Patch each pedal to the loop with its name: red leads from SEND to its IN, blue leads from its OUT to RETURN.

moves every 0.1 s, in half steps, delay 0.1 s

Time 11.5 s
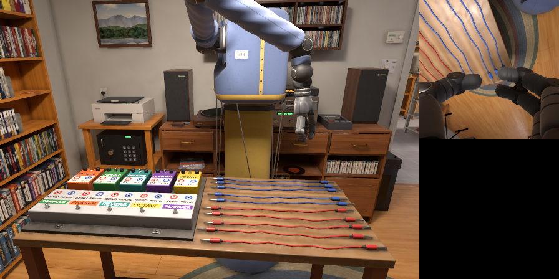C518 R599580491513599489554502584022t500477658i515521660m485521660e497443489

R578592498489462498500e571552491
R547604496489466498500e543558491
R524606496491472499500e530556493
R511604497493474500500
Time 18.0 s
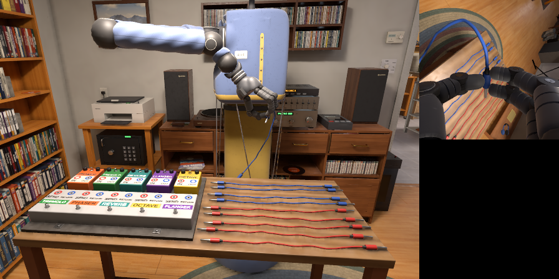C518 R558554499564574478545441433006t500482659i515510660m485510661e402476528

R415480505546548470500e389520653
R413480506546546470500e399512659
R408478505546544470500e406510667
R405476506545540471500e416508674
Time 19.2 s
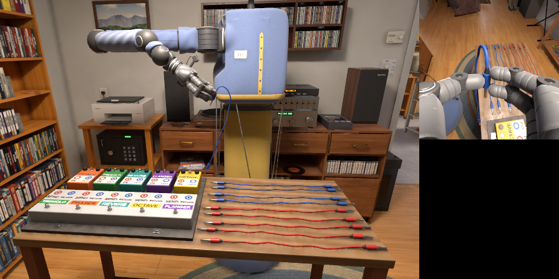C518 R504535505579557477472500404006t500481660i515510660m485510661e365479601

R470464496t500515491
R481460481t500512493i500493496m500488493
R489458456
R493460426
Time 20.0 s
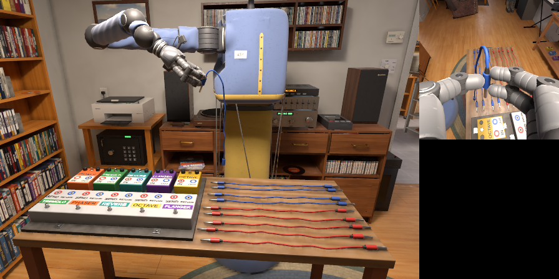C518 R495518482579557477472500404006t500481659i515510660m485510661e367474592

R489496383t500515491i500490494m500485491e517494452
R486502384t500516490m500484490e515496455
R480504383e517492456
R469504385
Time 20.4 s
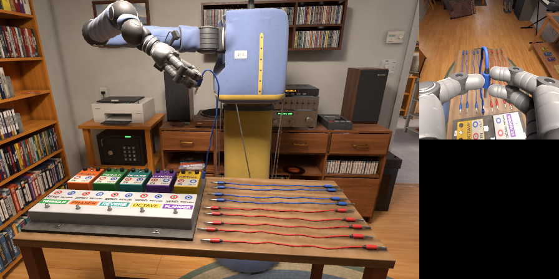C518 R492517458579557478473500404006t500481660i515510660m485510661e373471574

R458504391
R449506406
R439508431e500494500
R430510458e486492524
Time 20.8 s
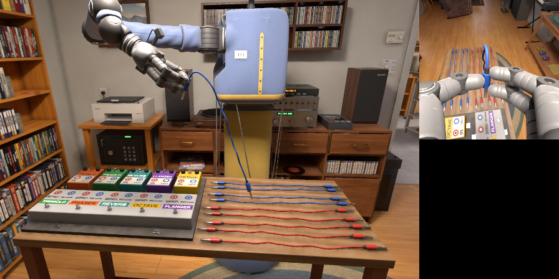C518 R481518437579557478473500404006t500481660i515510660m485510661e379470560

R424514487t500515491m500485491e479494543
R416522503t500512493i500493496m500488493e472504553
R405526506e470504557
R396530505e471500555
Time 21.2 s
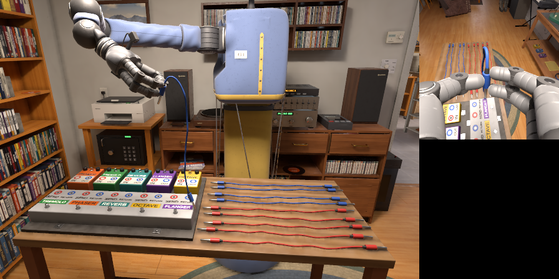C518 R464520435579557477472500404006t500481660i515510660m485510661e378469562

R388532507e476500551
R381532508t500513492i500492495m500487492e479496546
R380534509t500514491i500491494m500486491e483494539
R384540514t500516490i500490493m500484490e483498536
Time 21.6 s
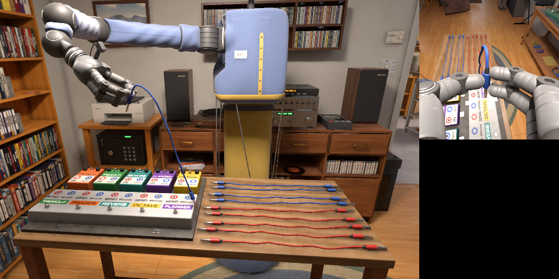C518 R439527438579557477472500404006t500481660i515510660m485510661e376468568

R397552527i500490494e479506543
R418566544501502498500e475518560
R438584561499502495500t500515491m500485491e466534580
R452596572496504491500t500512493i500493496m500488492e464548598
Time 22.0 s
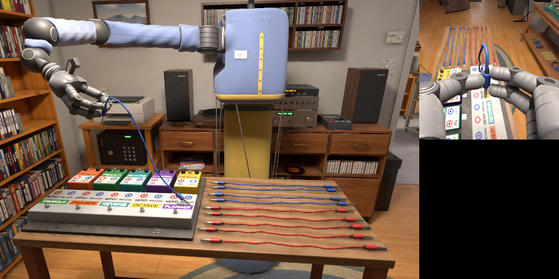C518 R418538446579556476471500404006t500481660i515510660m485510661e373470574

R455604578496506488500e468556607
R453600577495508485500m500487492e471554606
R454598573494508482500m500488493e476550598
R452594567494508480500t500514492i500492495m500486492e482548587
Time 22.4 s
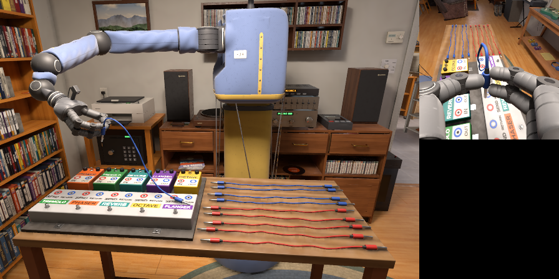C518 R408559462583547470467499406006t500481660i515510660m485510661e367481591

R446584558494508482500t500512493i500493496m500487492e486540569
R436576552493508484500e490534555
R433574546495506485500m500488492e497534540
R433570541497506486500t500513492i500492495m500487492e498538531
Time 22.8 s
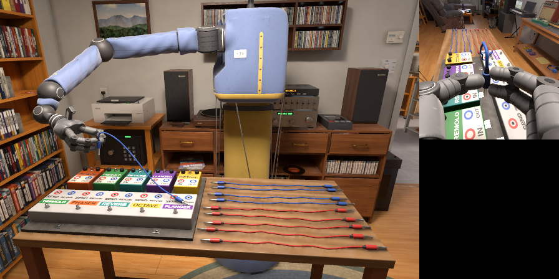C518 R395576475587535464462499408006t500481660i515510660m485510661e365489603

R437566539497504489500t500512493i500493496m500488492e503538523
R442564535496504491500e502540515
R452566529m500487492e506548506
R462560524499502497500t500514492i500492495m500486492e508548502
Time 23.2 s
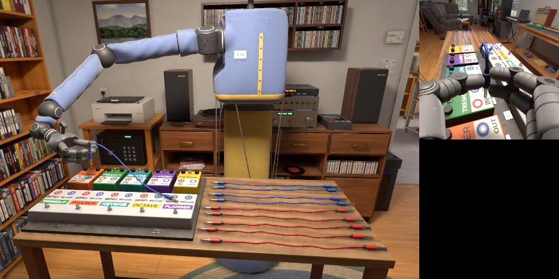C518 R382590484588527461460500409006t500481660i515510660m485510661e366497606

R477552514t500515491i500490495m500485491e507536500
R487542506t500513493i500492496m500487492e505526499
R493526503t500512493i500493496m500488492e506520501
R500514500e503512507
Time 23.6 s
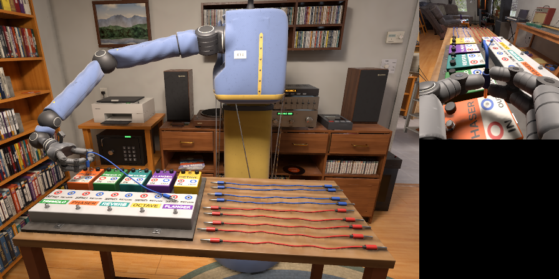C518 R376599488588526461459500409006t500481660i515510660m485510661e367504604

hold
R502502497500500500500
hold
hold
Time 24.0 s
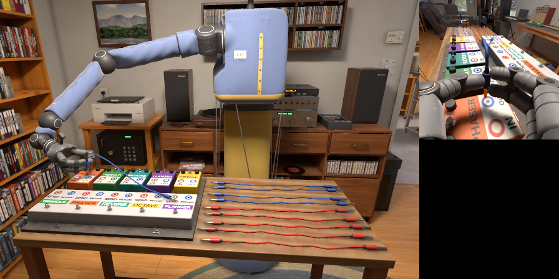C518 R376600488588526460459500409006t500481660i515510660m485510661e367505604

R501504494498500496500
R498508492497500493500
R497512493496500491500
R495508492495502492500
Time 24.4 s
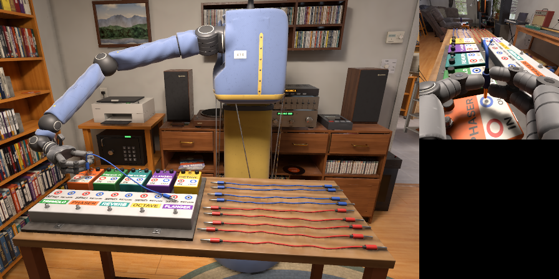C518 R376600487589523460459500409006t500481660i515510660m485510661e368507603

Rm500487492
R501504498499500497500m500488493
R502502497
hold
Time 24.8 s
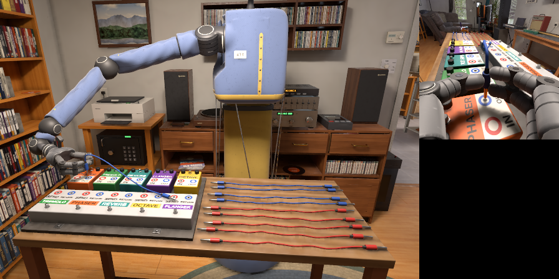C518 R375601487589519459459500409006t500481660i515510660m485510661e369512602

hold
R504502498
hold
hold
R501506498502500501500
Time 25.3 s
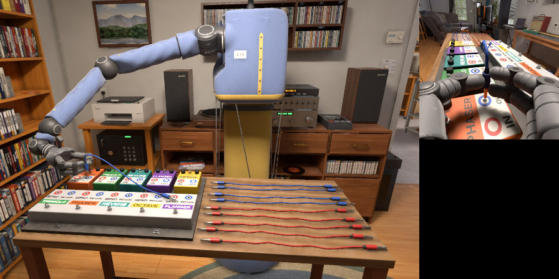C518 R375601487589519459459500409006t500481660i515510660m485510661e369512602

R501510498504500500500
R504512498
R504514498
R502516497
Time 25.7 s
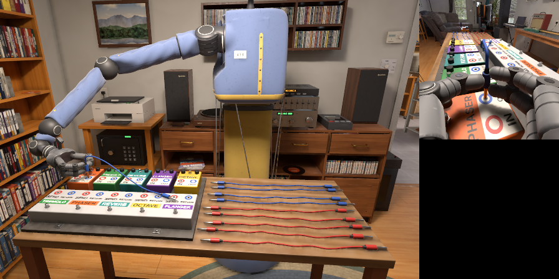C518 R375603487589520460459501409006t500481660i515510660m485510661e369512601

R502520497
R501522498
R501522498
R504518498t500513492i500492495m500487492
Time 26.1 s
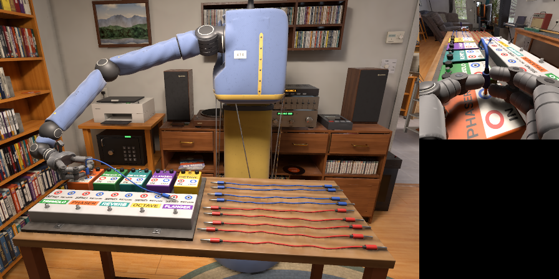C518 R375606487589520460459501409006t500481660i515510660m485510661e370514600

R504512498t500515491i500491495m500486491
Rt500516490i500490494m500485491
hold
Rt500514492i500492495m500487492
Rt500506497i500496498m500494497
R502504497t500499500i500501500m500501500
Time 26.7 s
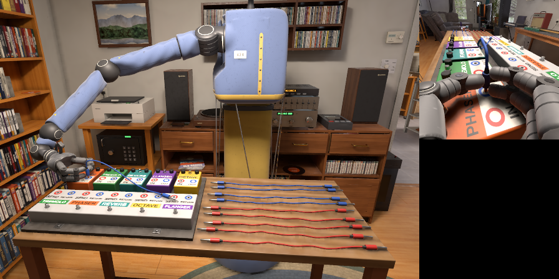C518 R375608487589520460459501409006t500481660i515510660m485510661e371516599

R502502497t500498500i500502500m500502500
R502498497t500496500i500504500m500504500
R504494498503500507500t500495500i500505500m500505500
R507490497505500515500i500508500m500509500
